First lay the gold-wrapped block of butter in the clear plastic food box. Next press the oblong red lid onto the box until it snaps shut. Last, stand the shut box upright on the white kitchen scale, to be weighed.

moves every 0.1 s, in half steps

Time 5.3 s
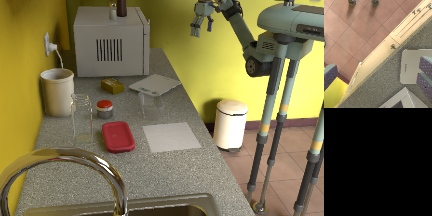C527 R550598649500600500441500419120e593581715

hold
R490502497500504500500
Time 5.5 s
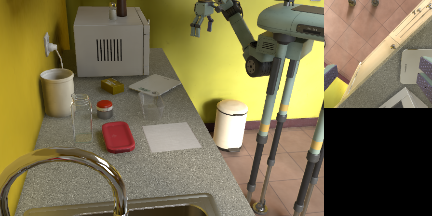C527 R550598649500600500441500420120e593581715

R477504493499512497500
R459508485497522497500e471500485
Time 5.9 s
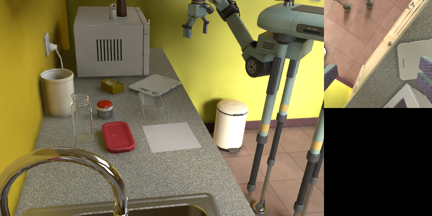C527 R541600646502600498428500431120e588581713

R426516474495538496500e451504470
R427514473494538498500e455506471
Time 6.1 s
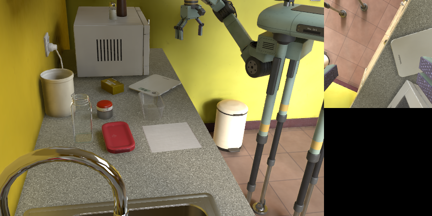C527 R533602644504600496419501441120e583582709

R426514474494538498500e455506469
R424518474494540498500e455508469
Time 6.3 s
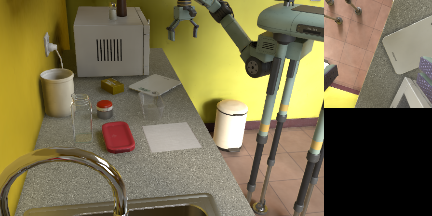C527 R526603641504600494412501453120e578582706

R426518474494540500500e448520471
R424520474494540500500e446524470
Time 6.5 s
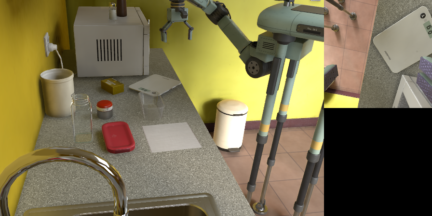C527 R518605638504600491406500466120e573584703

R424522474494540500500e455518469
R424526474494540500500
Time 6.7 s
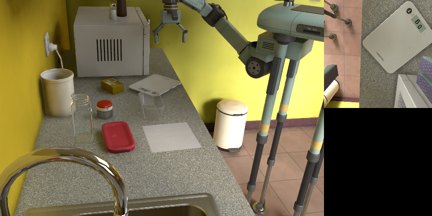C527 R510608635503599489402501479120e568586699

R427526473494538500500
R424528474493538502500e455528469
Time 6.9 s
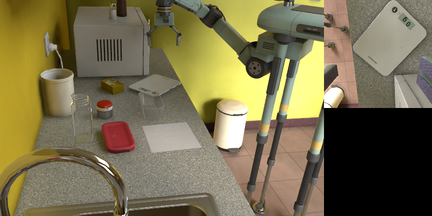C527 R503610633502599486400501493120e564587696

R424530474495538503500e455532469
R424534474493540502500
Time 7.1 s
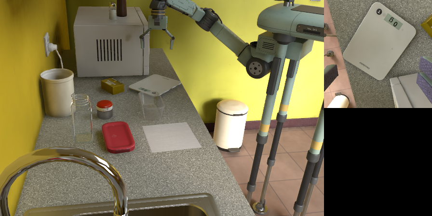C527 R495614630500599485400501506120e559591692

R424536474493540502500
R424538474492540504500
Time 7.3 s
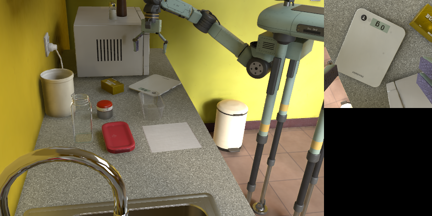C527 R487617627497598482402501521120e556592689

R424538474494538505500
R424538474494538505500
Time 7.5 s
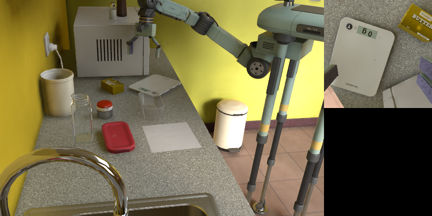C527 R479621625494598481406501534120e553594685

R422538473494540505500
R422538473494540505500
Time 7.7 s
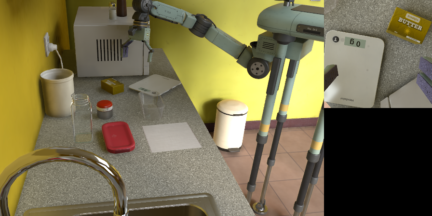C527 R472625622490598480412501547120e550596681

R424538474494540505500
R424542474494538506500
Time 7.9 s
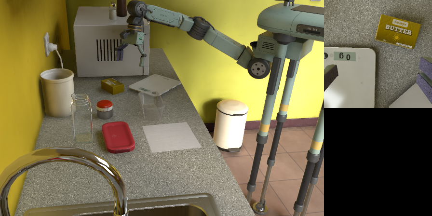C527 R464629619487597480419501558120e547598675

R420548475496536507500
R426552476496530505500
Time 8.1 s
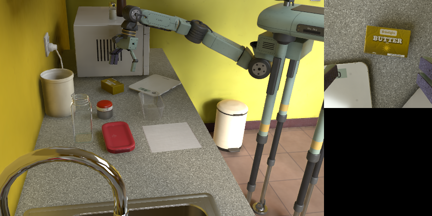C527 R456634617483597481426500568120e544601669

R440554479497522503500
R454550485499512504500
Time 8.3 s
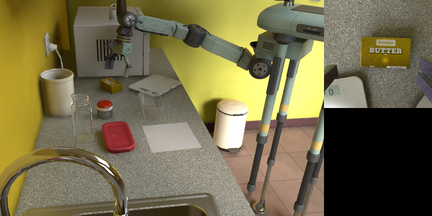C527 R450640615481596481431501573120e542605663

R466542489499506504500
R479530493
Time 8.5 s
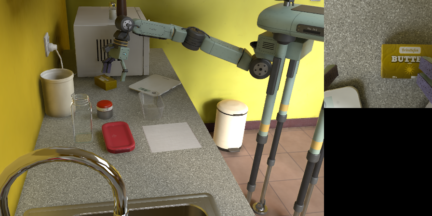C527 R447644614480596481432501574120e540607660

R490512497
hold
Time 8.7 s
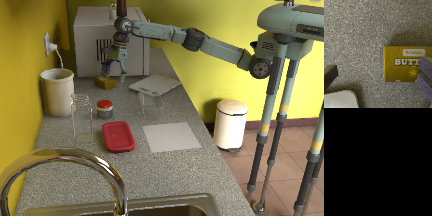C527 R447645613480596481432500574120e540608659

hold
R499500497
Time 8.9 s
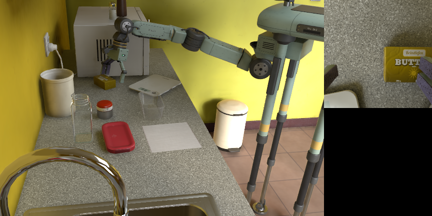C527 R447645613480596481432500574120e540608659

R495500484499500502500
R489500467499500504500
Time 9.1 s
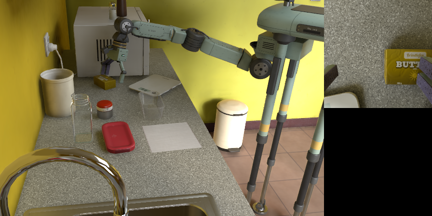C527 R446645611479596481432500574120e540608658

R489504463499500504500
R490508472497500503500
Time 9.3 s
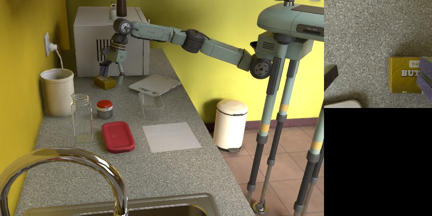C527 R445645608478595480432500574120e540609654

R494514486
R497516495
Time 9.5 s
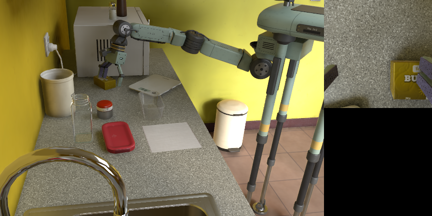C527 R444647606477595479432500574120e539610653

R500512500
hold
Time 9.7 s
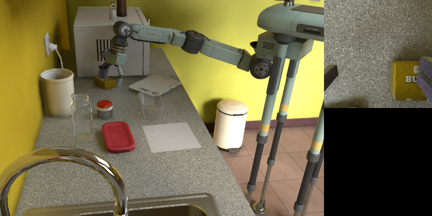C527 R444647606477595479432499574120e539610654

hold
hold
R508506488
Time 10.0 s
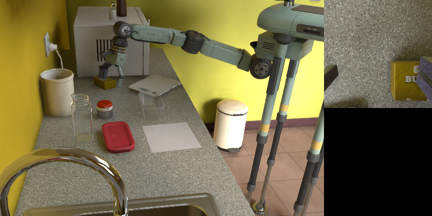C527 R444648606477595480432499574120e539610654

R518508476
R529508461
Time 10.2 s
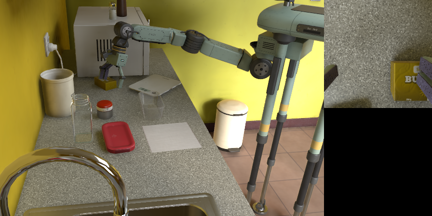C527 R446648604477595480432499574120e539610656

R535508455
R540506446
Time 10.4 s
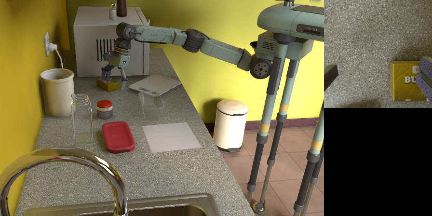C527 R449648600476595480432499574120e540609657

R540504448
R532494458499500497500
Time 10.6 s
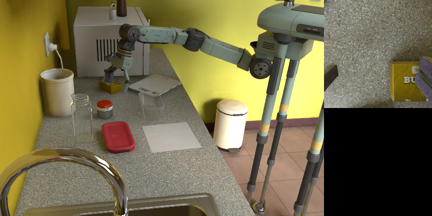C527 R453648594476595480432499574120e540608658

R522482476
R501476511499500497500
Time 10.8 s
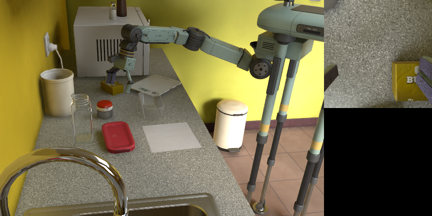C527 R456647591477595480433499574120e540607657

R481478546501500498500
R466486569501500496500
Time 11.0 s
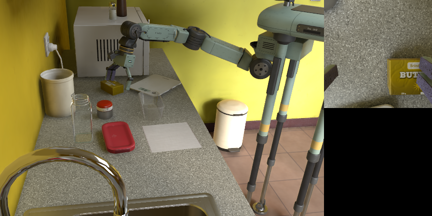C527 R454644596477595480433499574120e541606658

R464492573501500496500
R469494566503500497500
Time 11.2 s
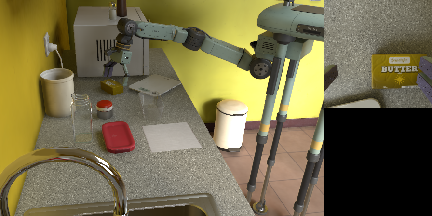C527 R450643603479596481432500574120e540607657

R479496548
R488498525
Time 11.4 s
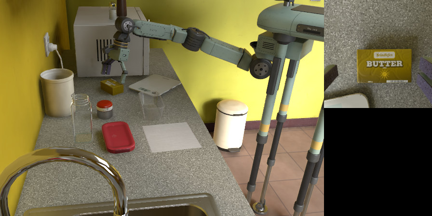C527 R448643609480596481432500574120e540607656

hold
hold
